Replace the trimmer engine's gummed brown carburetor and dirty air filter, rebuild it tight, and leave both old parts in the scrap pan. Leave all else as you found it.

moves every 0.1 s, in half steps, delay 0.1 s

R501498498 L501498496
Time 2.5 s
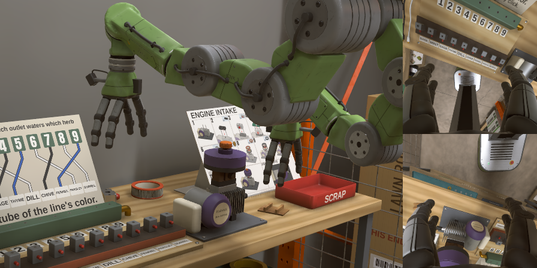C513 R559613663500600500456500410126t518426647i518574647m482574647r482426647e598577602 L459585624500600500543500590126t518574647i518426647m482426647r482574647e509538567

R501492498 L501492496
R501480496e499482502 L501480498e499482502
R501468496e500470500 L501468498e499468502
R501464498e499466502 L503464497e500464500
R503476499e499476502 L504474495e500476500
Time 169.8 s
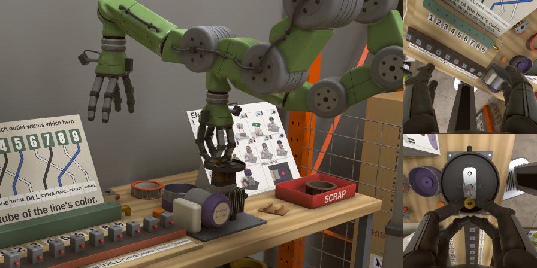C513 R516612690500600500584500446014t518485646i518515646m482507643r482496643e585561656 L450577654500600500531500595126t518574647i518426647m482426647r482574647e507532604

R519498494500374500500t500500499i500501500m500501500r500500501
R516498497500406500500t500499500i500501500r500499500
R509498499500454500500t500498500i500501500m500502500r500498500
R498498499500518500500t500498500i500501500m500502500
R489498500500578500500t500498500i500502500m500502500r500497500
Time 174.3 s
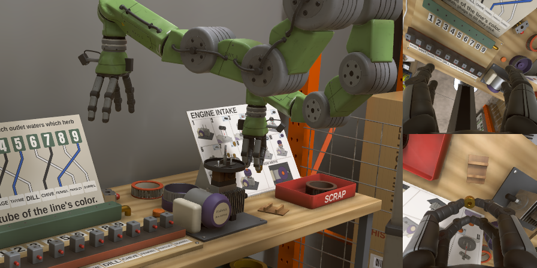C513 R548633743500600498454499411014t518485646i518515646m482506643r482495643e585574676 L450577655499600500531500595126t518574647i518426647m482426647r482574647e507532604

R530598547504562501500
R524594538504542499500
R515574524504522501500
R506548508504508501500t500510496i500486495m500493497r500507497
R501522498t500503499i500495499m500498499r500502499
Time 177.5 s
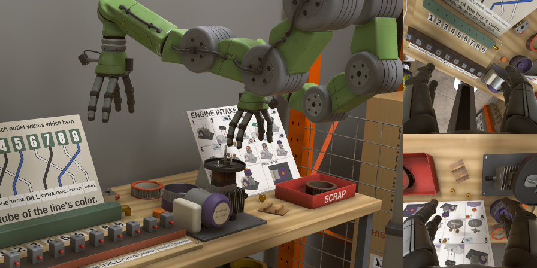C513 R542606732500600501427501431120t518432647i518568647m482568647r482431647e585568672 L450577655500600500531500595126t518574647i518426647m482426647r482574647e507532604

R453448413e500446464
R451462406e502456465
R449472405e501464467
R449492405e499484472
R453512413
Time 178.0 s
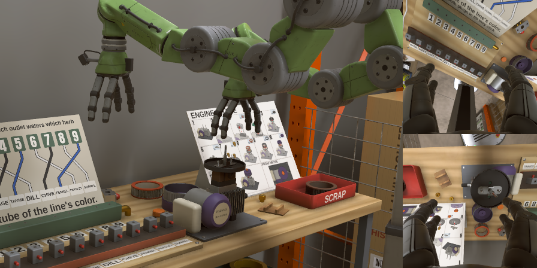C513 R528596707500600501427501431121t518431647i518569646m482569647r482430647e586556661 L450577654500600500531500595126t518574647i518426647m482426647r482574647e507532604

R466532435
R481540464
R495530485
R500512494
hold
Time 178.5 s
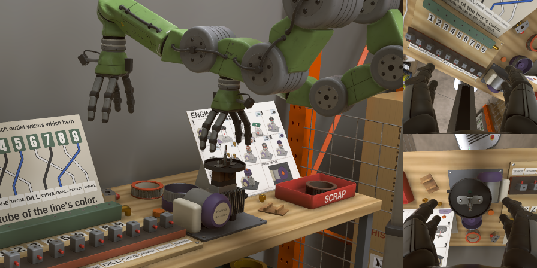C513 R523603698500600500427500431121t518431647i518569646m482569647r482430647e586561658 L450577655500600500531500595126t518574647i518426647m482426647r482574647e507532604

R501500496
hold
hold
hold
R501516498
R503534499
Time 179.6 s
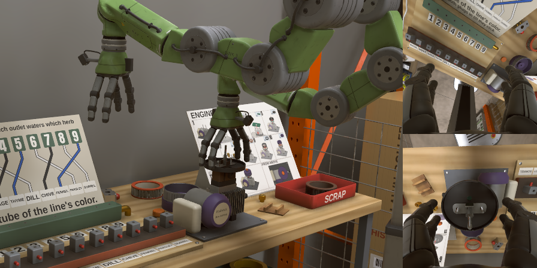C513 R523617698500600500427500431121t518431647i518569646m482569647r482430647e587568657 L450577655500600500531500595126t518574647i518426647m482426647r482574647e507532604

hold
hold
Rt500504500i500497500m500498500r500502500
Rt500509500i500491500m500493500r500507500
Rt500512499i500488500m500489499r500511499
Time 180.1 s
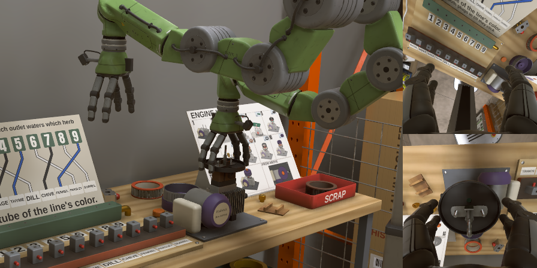C513 R523618698500600500427500431117t518434647i518567647m482568647r482432647e587569657 L450577654500600500531500595126t518574647i518426647m482426647r482574647e507532604

Ri500489500m500490499r500510499
Rt500496500i500498500m500501500r500499500
Rt500503503i500488503m500490503r500508503
Rt500512503i500477502m500479503r500521503
Rt500518502i500470501m500472502r500529502
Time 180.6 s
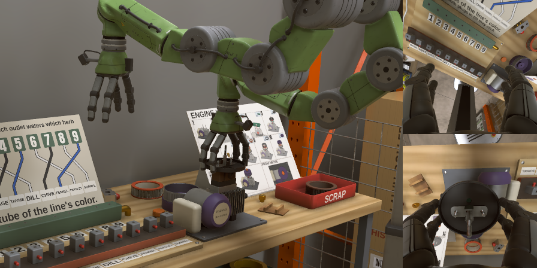C513 R523618698500600500427500431107t518437647i518560647m482560647r482438647e587569657 L450577654500600500531500595126t518574647i518426647m482426647r482574647e507532604

hold
Rr500528502
hold
Rm500475501
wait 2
R503486499
R503470499
R501458498
R497454501
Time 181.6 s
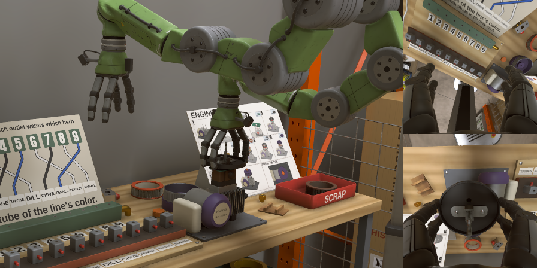C513 R523614698500600500427500431104t519439647i518559647m482559648r482439647e587568657 L450577655500600500531500595126t518574647i518426647m482426647r482574647e507532604

R483460517
R464468536
R442482556
R431498569
R430526571
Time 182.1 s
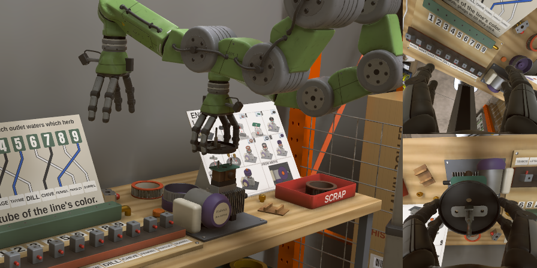C513 R514607707500600500427500431104t519439647i518559647m482559648r482439647e579563663 L450577654499600500531500595126t518574647i518426647m482426647r482574647e507532604

R437550564
R444568554
R450574550
R455582543
R461584537
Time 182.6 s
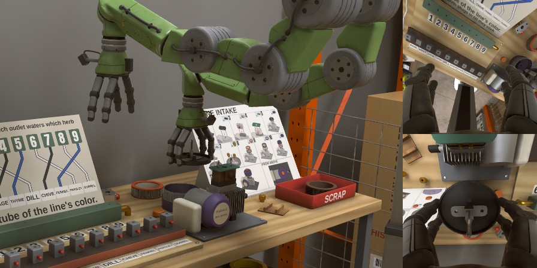C513 R499622722502600499427500431104t519439647i518559647m482559648r482439647e562562676 L450577655499600500531500595126t518574647i518426647m482426647r482574647e507532604

R475576523
R490560509
R498536499
R502514494
R501500496
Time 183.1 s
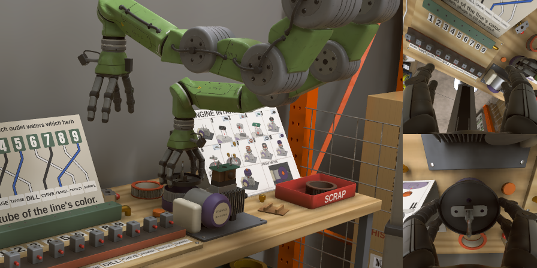C513 R494638727501600499427500431104t519439647i518559647m482559648r482439647e555561682 L450577655500600500531500595126t518574647i518426647m482426647r482574647e507532604

R503500497
hold
hold
hold
hold
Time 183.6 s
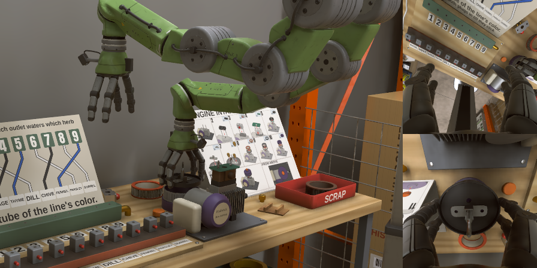C513 R494638727500600500427500431104t519439647i518559647m482559648r482439647e556561682 L450577655500600500531500595126t518574647i518426647m482426647r482574647e507532604

hold
hold
hold
R502508494
R503520492
R502522494
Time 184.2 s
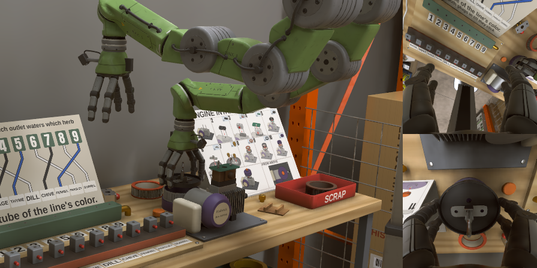C513 R494639727500600500427500431104t519439647i518559647m482559648r482439647e556561682 L450577655500600500531500595126t518574647i518426647m482426647r482574647e507532604

R501516498t499512501i501478501m501481501r501521502
R503508499t500504501i500493501m500494501r500507501
R503500497t500499500i500501500m500501500r500499500
Rt500499500i500501500m500501500r500499500
Rt500499500i500502500m500501500r500498500
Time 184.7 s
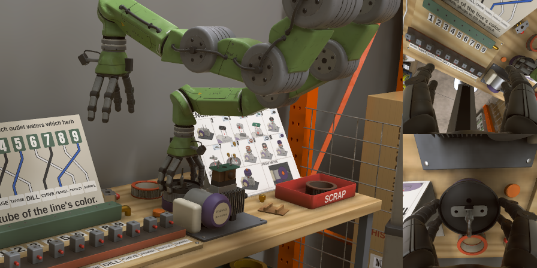C513 R494643727500600500427500431108t519437647i518561647m482561647r482437647e555562682 L450577655500600500531500595126t518574647i518426647m482426647r482574647e507532604

Rt500498500i500502500m500502500r500498500
Rt500495500i500506500m500505500r500495500
Rm500506500r500495500
Ri500504500m500504500r500498500
hold
hold
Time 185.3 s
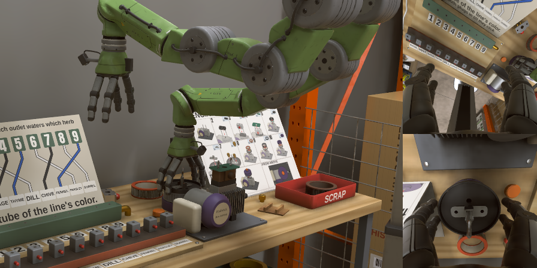C513 R494643727500600500427500431121t519431647i518568647m482568647r482432647e555562682 L450577655500600500531500595126t518574647i518426647m482426647r482574647e507532604

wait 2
R501474496
R504446495t500503500i500497500m500499500r500502500
R514420484t500508500i500492500m500493500r500507500
R530410470t500511500i500488500m500490500r500511500e531498473
R547410453t500509499i500496499m500490499r500510499
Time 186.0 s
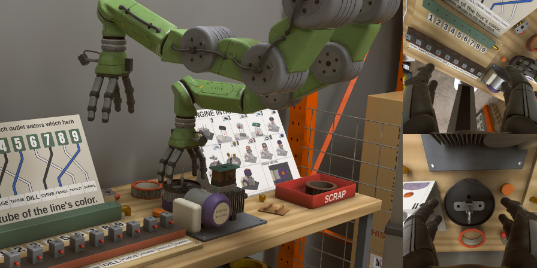C513 R495634726500600500427500431113t519435647i518564647m482565647r482435647e558563680 L450577655500600500531500595126t518574647i518426647m482426647r482574647e507532604

R559420441i500496500m500497499r500503499
R567436433t500498500i500498500m500498500r500502500
R570446429t500499500m500499500
R573454426i500499500m500499500
R573460426t500504501i500492501m500492501r500509501
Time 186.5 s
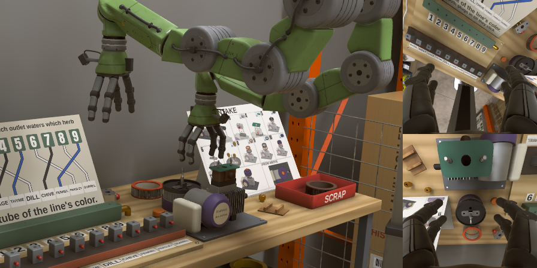C513 R511614710499600501427500431098t519442647i518556647m482556647r482444647e577565665 L450577654500600500531500595126t518574647i518426647m482426647r482574647e507532604

R563470437t500502500i500499500m500499500r500501500
R547478453t500507500i500491500m500492500r500508500
R527488471t500500499i500503499m500503499r500496499
R513496488
Rt500497500i500505500
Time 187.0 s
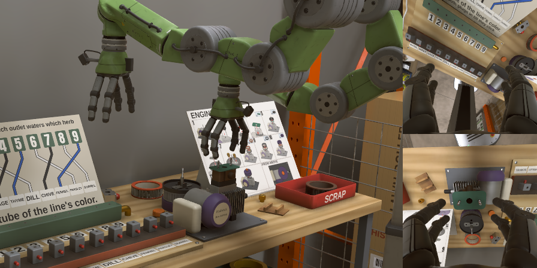C513 R523608698499600500427500431089t519447647i518552647m482552647r482448647e587565658 L450577654500600500531500595126t518574647i518426647m482426647r482574647e507532604

R501500498
hold
hold
hold
hold
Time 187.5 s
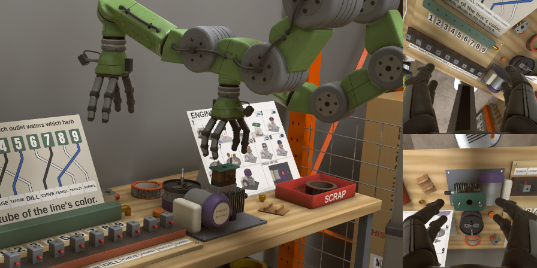C513 R523608698500600500427500431095t519445647i518555647m482555646r482445646e587565658 L450577655500600500531500595126t518574647i518426647m482426647r482574647e507532604

hold
hold
hold
hold
R503526499
R503550499
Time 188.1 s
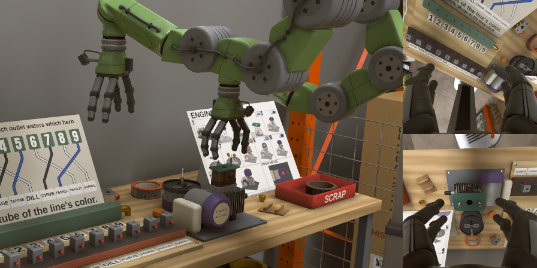C513 R523608698500600500427500431095t519445647i518555647m482555646r482445646e586565658 L450577655500600500531500595126t518574647i518426647m482426647r482574647e507532604

R503554499
R500538500
R501520498
R501508498
hold
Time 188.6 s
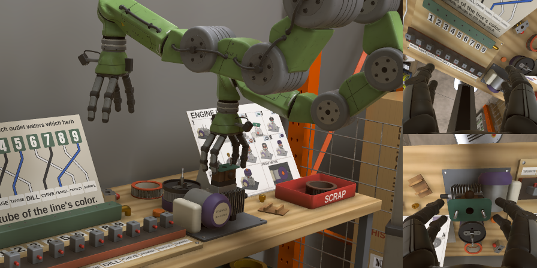C513 R523619698500600500427500431095t519445647i518555647m482555646r482445646e587570657 L450577655500600500531500595126t518574647i518426647m482426647r482574647e507532604

hold
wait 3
Rt500507500i500495500m500494500r500506500
hold
Rt500505500i500495500m500494500r500506500
Ri500495500m500495500r500505500
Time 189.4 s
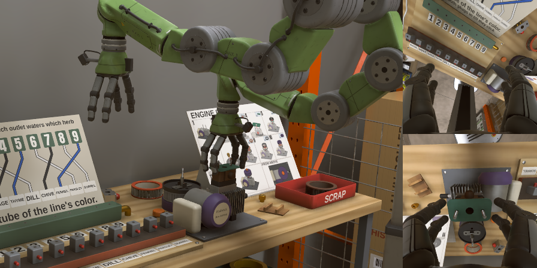C513 R523619698500600500427500431086t519450647i518552647m482551646r482449646e587570657 L450577654500600500531500595126t518574647i518426647m482426647r482574647e507532604

hold
Rt500501500i500497500
Rt500503500i500499500m500499500r500501500
Rt500501500i500496500m500495500r500505500
hold
hold
Rm500496500
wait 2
R503486499
R503474499
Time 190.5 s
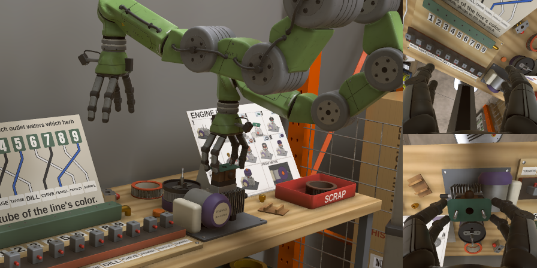C513 R523619698500600500427500431081t519451647i518548646m482547646r482452646e587570657 L450577654500600500531500595126t518574647i518426647m482426647r482574647e507532604

R501466498
R505466498
R520458499500498500500
R539454503500494500500
R572466513500490500500
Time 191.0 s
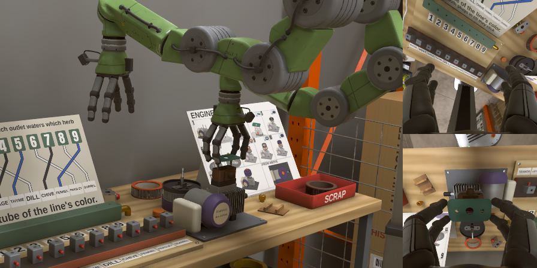C513 R524611698500600500428500431081t519451647i518548646m482547646r482452646e588567657 L450577654500600500531500595126t518574647i518426647m482426647r482574647e507532604

R597484526501486498500e547480474
R605510538501484498500
R598530548501482498500
R584552556501482498500
R570568559501482498500
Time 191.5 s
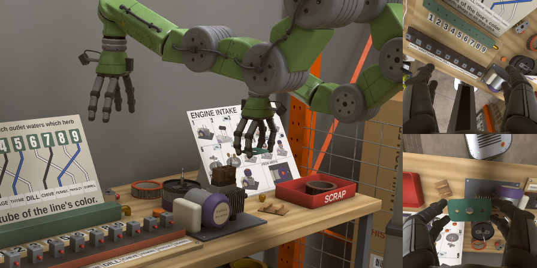C513 R548610707499600500438500422081t519451647i518548647m482547646r482452646e599565651 L450577654500600500531500595126t518574647i518426647m482426647r482574647e507532604

R559580561501482498500
R551584561501482498500
R540590559503482499500
R534592553502484501500
R523580538502486501500
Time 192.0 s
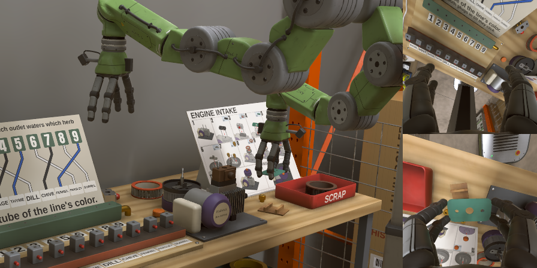C513 R560629722500600499450499414081t519451647i518548647m482547646r482452646e597570654 L450577655500600500531500595126t518574647i518426647m482426647r482574647e507532604

R512562521504490501500
R506538508
R502516501
R501502498
hold
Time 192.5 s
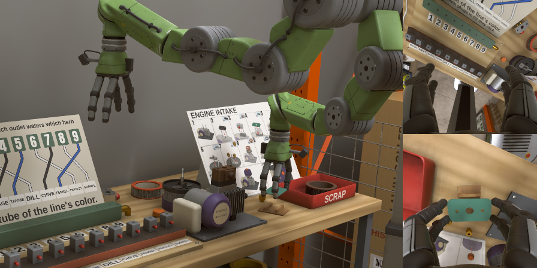C513 R563643728500600500456500410081t519451647i518548647m482547646r482452646e596574658 L450577655500600500531500595126t518574647i518426647m482426647r482574647e507532604

R501500498
hold
hold
hold
R500524500499500496500
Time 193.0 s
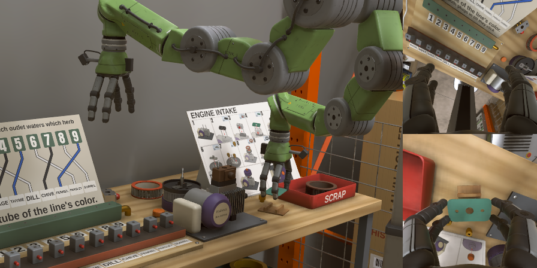C513 R563643728500600500456500410081t519451647i518548647m482547646r482452646e596574658 L450577655500600500531500595126t518574647i518426647m482426647r482574647e507532604

R500550500499500491500
R500558500
R501544498i500498500m500498500r500503500
R501522496i500499500m500499500r500501500
R501506498t500499500i500501500m500501500r500499500
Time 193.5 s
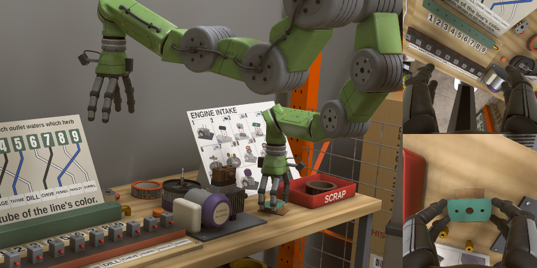C513 R563655728504600499456501410081t519451647i518548646m482547646r482452646e595576661 L450577655500600500531500595126t518574647i518426647m482426647r482574647e507532604

Rt500498500i500502500m500501500r500499500
R501498496t500497500i500502500m500502500r500498500
Rt500497500i500503500m500503500r500497500
R501498498t500495500i500506500m500507500r500495500
Rt500497500i500505500m500505500
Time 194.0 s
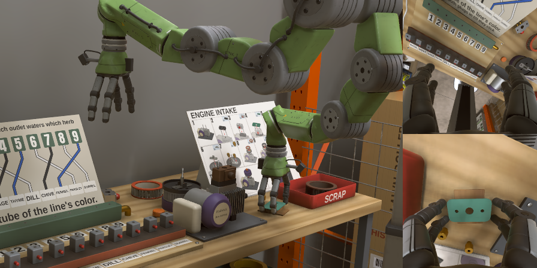C513 R563655728504600499456501410089t519447647i518551647m482551646r482448646e595576660 L450577655500600500531500595126t518574647i518426647m482426647r482574647e507532604

hold
hold
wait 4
R501472498
R499442497t500505500i500497500m500496500r500504500
R491410490500504500500t500506500i500495500m500495500r500505500
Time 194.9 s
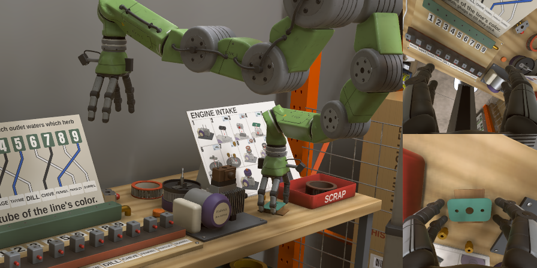C513 R563653728504600499456501410093t519445647i518554647m482554646r482446646e595576660 L450577655500600500531500595126t518574647i518426647m482426647r482574647e507532604

R483396481500510500500t500503500i500499500m500498500r500502500
R473388475499514502500t500502500i500497501m500496501r500504501e498466493
R466392471499516502500t500499500i500498500m500499500r500502500
R457396466500516500500i500497500m500496500r500504500
R451402459500516500500t500501500i500496500m500496500r500504500
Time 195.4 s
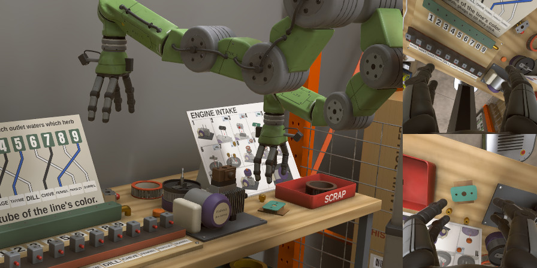C513 R558628724502600500449501414085t519450647i518550647m482549647r482451647e596569657 L450577654500600500531500595126t518574647i518426647m482426647r482574647e507532604

R441410451497516501500t500501500i500499500m500499500r500501500
R433420444497516501500m500502500r500498500
R424434439497516501500i500501500
R418450432499516502500
R413476429499518502500
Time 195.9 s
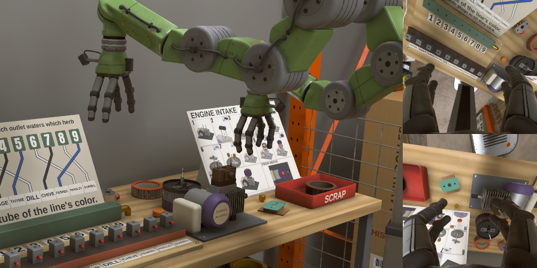C513 R542606712501600501437501422082t519450647i518548647m482548646r482452646e593562657 L450577655500600500531500595126t518574647i518426647m482426647r482574647e507532604

R416502432499516502500
R438526448497512501500
R463538468497508503500
R483530483
R496512494499502502500
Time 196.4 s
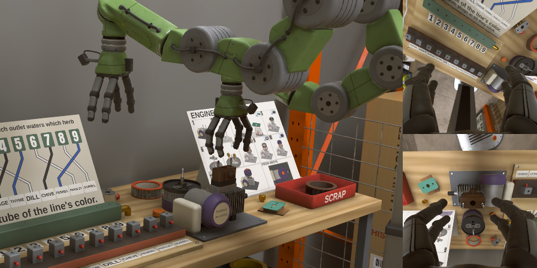C513 R524609698501600500428500431082t519450647i518549647m482549646r482451646e587566657 L450577654500600500531500595126t518574647i518426647m482426647r482574647e507532604

R501502496
hold
hold
hold
hold
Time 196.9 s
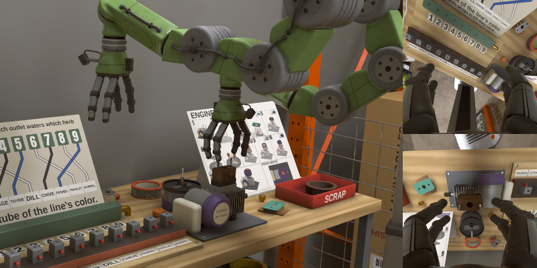C513 R524610697500600500428500431082t519450647i518549647m482549646r482451646e587566657 L450577654500600500531500595126t518574647i518426647m482426647r482574647e507532604

hold
R501526498
R500552500
R500560500
R503548499
R503528499
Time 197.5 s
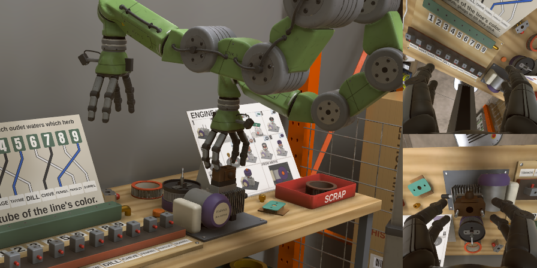C513 R524619698501600499428500431082t519450647i518549647m482549646r482451646e588571657 L450577654500600500531500595126t518574647i518426647m482426647r482574647e507532604

hold
hold
R501498496t500504500i500498500m500497500r500503500
Rt500509500i500492500m500491500r500509500
Rt500512500i500489500m500488500r500512500
